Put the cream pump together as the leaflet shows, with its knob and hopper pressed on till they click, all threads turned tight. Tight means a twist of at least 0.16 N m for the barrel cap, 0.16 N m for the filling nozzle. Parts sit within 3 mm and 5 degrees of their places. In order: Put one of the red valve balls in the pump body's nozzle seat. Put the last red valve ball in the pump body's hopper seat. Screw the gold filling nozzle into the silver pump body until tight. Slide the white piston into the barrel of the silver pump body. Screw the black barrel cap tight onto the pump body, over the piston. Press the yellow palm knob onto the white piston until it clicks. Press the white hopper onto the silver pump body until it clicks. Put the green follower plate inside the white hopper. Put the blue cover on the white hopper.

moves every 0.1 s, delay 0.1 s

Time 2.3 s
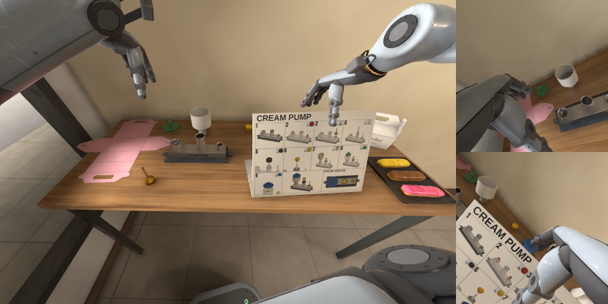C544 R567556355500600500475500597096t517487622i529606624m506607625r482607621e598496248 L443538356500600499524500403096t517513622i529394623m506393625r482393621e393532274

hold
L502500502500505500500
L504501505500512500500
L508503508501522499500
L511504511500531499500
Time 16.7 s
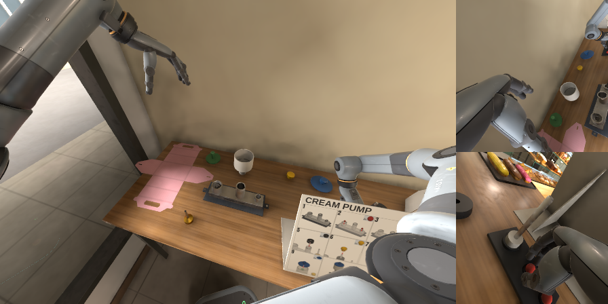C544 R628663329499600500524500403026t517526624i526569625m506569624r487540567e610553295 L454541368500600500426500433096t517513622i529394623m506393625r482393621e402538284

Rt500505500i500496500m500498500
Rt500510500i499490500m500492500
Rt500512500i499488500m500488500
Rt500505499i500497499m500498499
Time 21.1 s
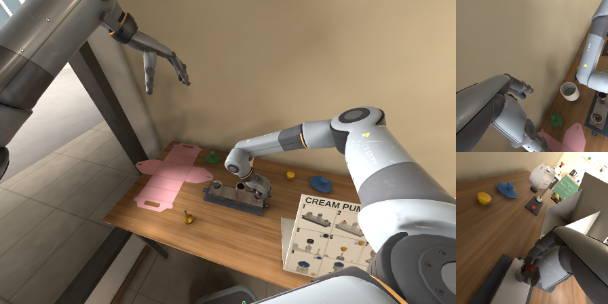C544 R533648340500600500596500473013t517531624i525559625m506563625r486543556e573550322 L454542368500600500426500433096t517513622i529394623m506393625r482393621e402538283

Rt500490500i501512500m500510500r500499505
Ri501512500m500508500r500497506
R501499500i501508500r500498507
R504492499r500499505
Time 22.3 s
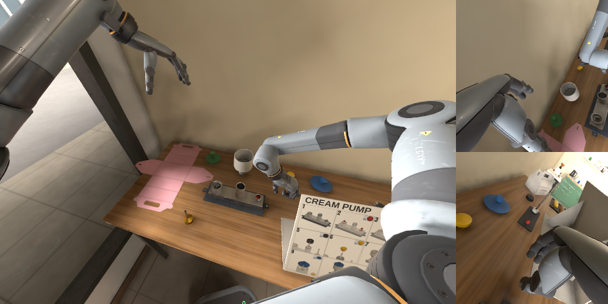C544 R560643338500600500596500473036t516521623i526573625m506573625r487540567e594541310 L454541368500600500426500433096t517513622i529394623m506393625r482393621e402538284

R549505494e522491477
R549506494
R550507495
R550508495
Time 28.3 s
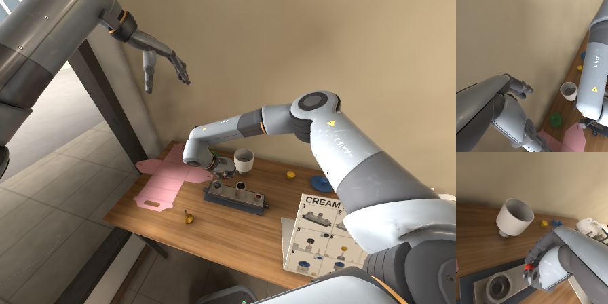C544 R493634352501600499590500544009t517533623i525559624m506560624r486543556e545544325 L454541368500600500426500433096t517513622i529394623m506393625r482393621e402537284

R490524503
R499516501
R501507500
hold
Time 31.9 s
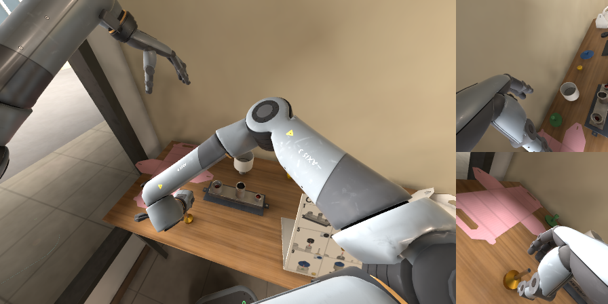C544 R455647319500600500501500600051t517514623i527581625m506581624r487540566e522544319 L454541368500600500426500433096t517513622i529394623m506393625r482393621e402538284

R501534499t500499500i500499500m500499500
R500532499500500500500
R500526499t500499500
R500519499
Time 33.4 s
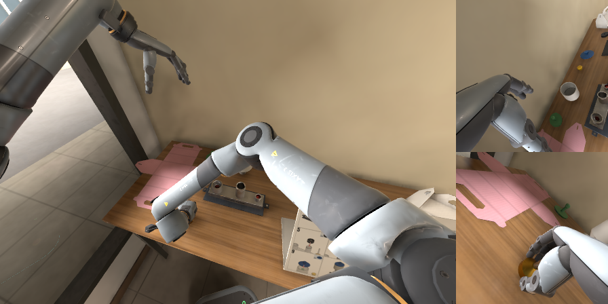C544 R456665319500600500501500600034t517521624i526571625m506572625r487540566e518557317 L454541368500600500426500433096t517513622i529394623m506393625r482393621e402538284

Rt502519495i500495498m500494497r500500497
Rt502522494i499491497m500491497
R500498500i499490498m500490497r500500497
R501489500t501521494i499487497m500487496r500500497
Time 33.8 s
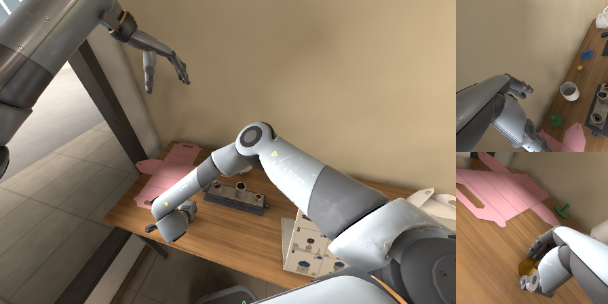C544 R456665318500600500501500600033t517523623i526571625m506572624r487541564e518558317 L454541368500600500426500433096t517513622i529394623m506393625r482393621e402537284

R504478501500501500500m500487497
R511467503500502500500m500488497r500500497
R521460505500503500500
R530460507500503500500
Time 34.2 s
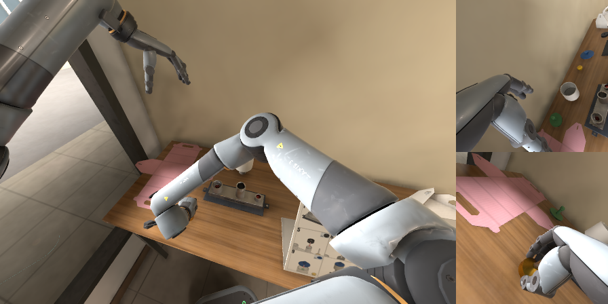C544 R458656319500600500503500600032t516523623i526570624m506571624r487541561e521551319 L454541368500600500426500433096t517513622i529394623m506393625r482393621e402537284

R536464509500504499500t503522494i499489497r500501498e535470509
R541470510500504499500
R544475511500504499500
R546478512500505500500r500501498
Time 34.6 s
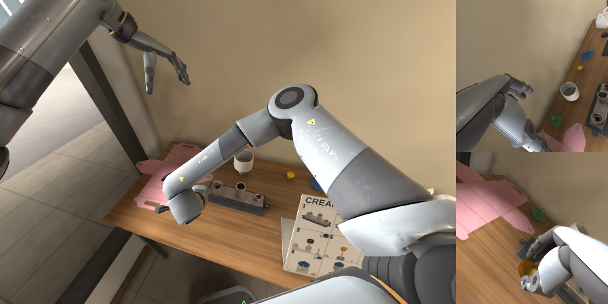C544 R473641323500600500508500600032t516523623i526570624m506571624r487541558e536538323 L454542368500600500426500433096t517513622i529394623m506393625r482393621e402538283

R547481512500505500500
R549485512500505499500
R550489512500505499500
R550493513500504499500
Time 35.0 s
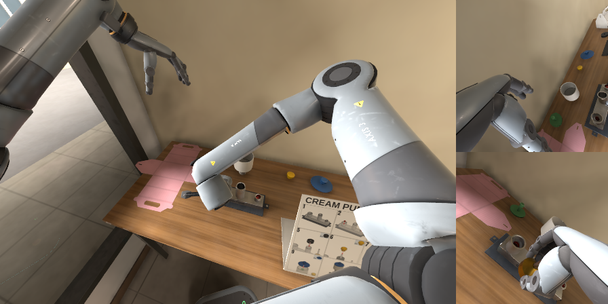C544 R494633329500600500516500599032t517522623i526570624m506571624r486542556e556528322 L454542368500600500426500433096t517513622i529394623m506393625r482393621e402538283

R550497513500504499500
R550502512500504500500
R549509512500504500500
R544519511500504499500
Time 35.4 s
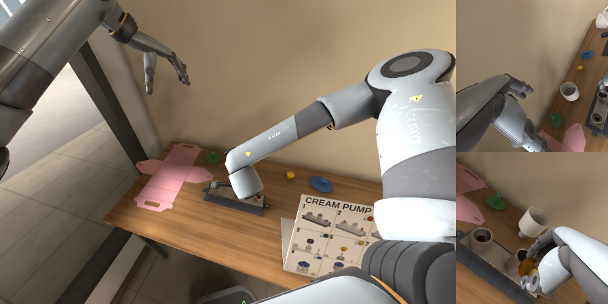C544 R516631335500600500522500598032t517522623i526570624m506571624r486542556e576524316 L454542368500600500426500433096t517513622i529394623m506393625r482393621e402538283

R536528509500504499500e513511497
R522529506
R509524503
R503514501500501499500
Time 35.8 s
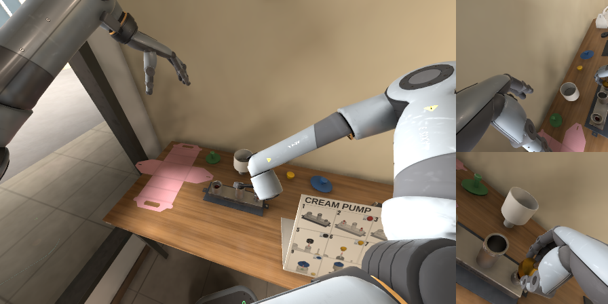C544 R531642339500600500527500596032t517522623i526570624m506571624r486542556e584528314 L454542368500600500426500433096t517513622i529394623m506393625r482393621e402538283

hold
hold
hold
hold
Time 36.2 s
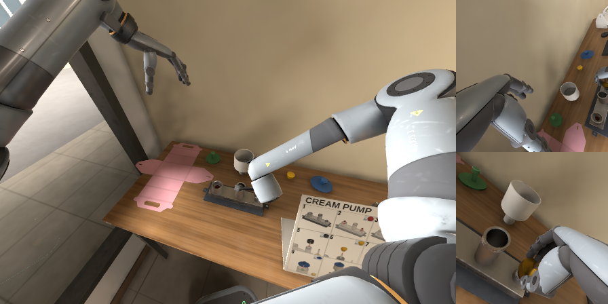C544 R532646339501600499528500596032t517522623i526570624m506571624r486542556e583530315 L454542368500600500426500433096t517513622i529394623m506393625r482393621e402538283

hold
R500504499501500501500
R501508499
R501508499
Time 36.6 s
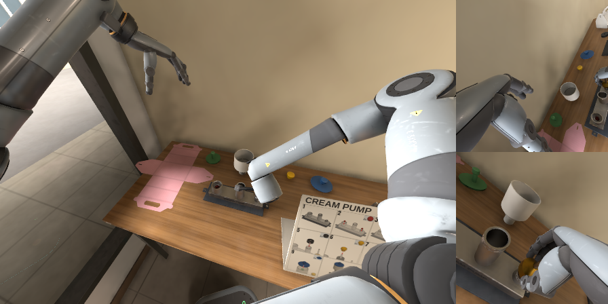C544 R532646339500600500527500596032t517522623i526570624m506571624r486542556e583531315 L454542368500600500426500433096t517513622i529394623m506393625r482393621e402538283

R500507500
R500507500
R500506500
hold
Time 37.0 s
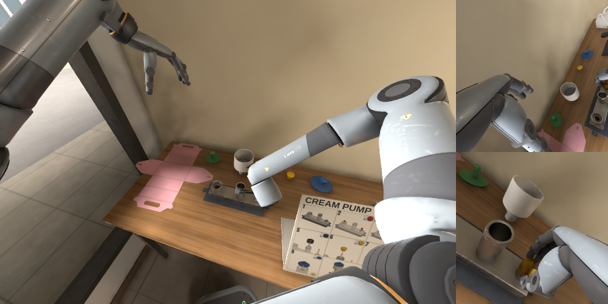C544 R532650339500600500527500596032t517522623i526570624m506571624r486542556e582533316 L454542368500600500426500433096t517513622i529394623m506393625r482393621e402538284

hold
hold
hold
R500502501500514500500
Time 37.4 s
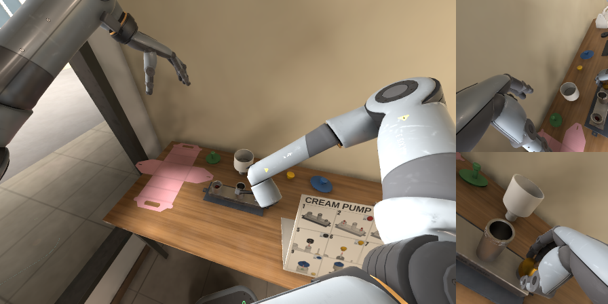C544 R532650339500600500528500596031t517522623i526570624m506571624r486542556e582534317 L454542368500600500426500433096t517513622i529394623m506393625r482393621e402538284

R500502501500530501500
R501502501500541501500
R501502501500547500500
R501502500499549500500e485520508
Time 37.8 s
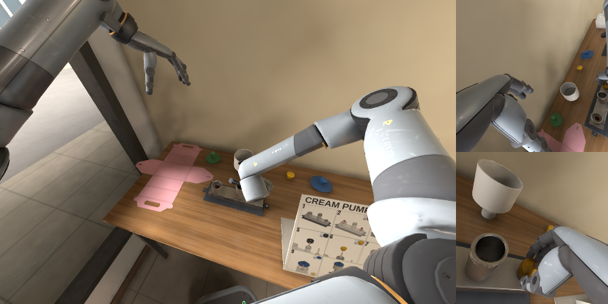C544 R532651339499600501568500573031t516522623i526570624m506571624r486542556e578539319 L454542368500600500426500433096t517513622i529394623m506393625r482393621e402538284

R501502500499550501500
R501502499500550501500
R501502499500550501500
R501502499499550501500
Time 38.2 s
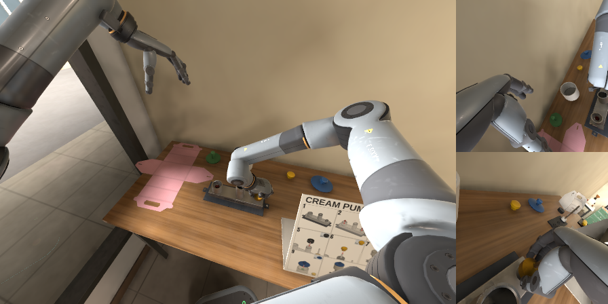C544 R533650340500600501599500516031t516522623i526570624m506571624r486542556e573547322 L454541368500600500426500433096t517513622i529394623m506393625r482393621e402538284

R501502498499550501500
R501502498500550501500
R501502498500550501500t502523494i499490498e509513496
R501502498499550501500
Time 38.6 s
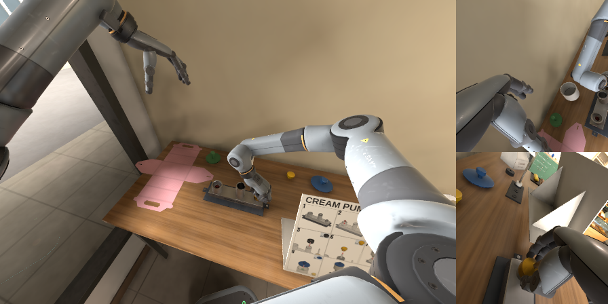C544 R533650340500600501577501436031t517522623i526570624m506571624r486542556e574554321 L454541368500600500426500433096t517513622i529394623m506393625r482393621e402538283

R501502498500550501500
R501502498500550501500
R501502498500550501500
R501502498500550501500
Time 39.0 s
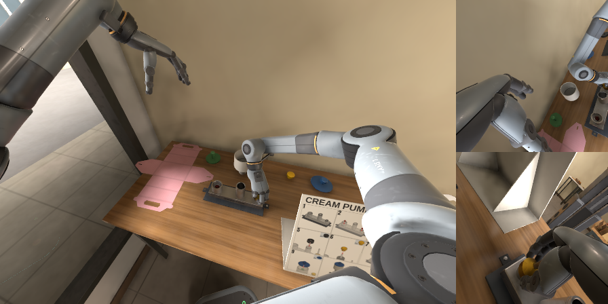C544 R533650339500600501522501402032t517522623i526570624m506571624r486542556e582559318 L454541368500600500426500433096t517513622i529394623m506393625r482393621e402538284

R501502498500550501500
R500502498500550501500
R500502499500549501500e532494475
R501502499500544501500
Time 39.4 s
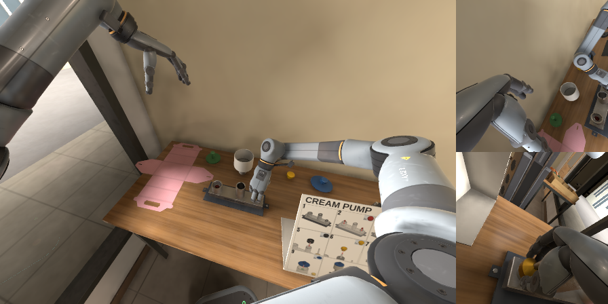C544 R533650339500600500442500419031t516522623i526569624m506571624r486542556e595560310 L454541368500600500426500433096t517513622i529394623m506393625r482393621e402538284

R501502499500536501500
R501502500500521500500
hold
R501502500500502500500
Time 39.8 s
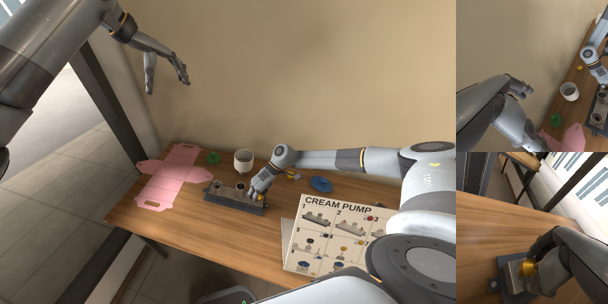C544 R533650339500600500414500450031t516522623i526570624m506571624r486542556e604557302 L454541368500600500426500433096t517513622i529394623m506393625r482393621e402538284

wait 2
Rt503517496i500493498m500491497
Rt501506499i500498499m500497499
Rt500499500i500501500m500501500
R501502500t500499500i500501500m500501500
Rt500498500i500501500m500502500
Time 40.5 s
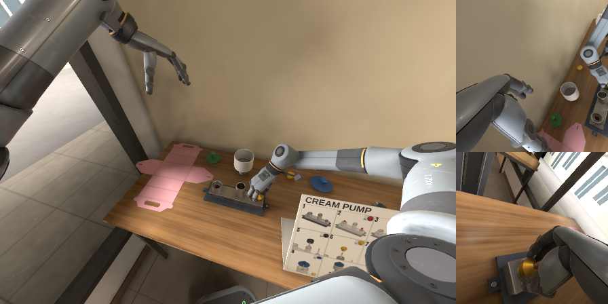C544 R533650339500600500413500451034t516522623i526571624m506572624r486542556e604557302 L454542368500600500426500433096t517513622i529394623m506393625r482393621e402538284

Rt500498500i500502500m500502500
Rt500496500i500504500m500503500
Rm500503500
Rm500501500r500500501
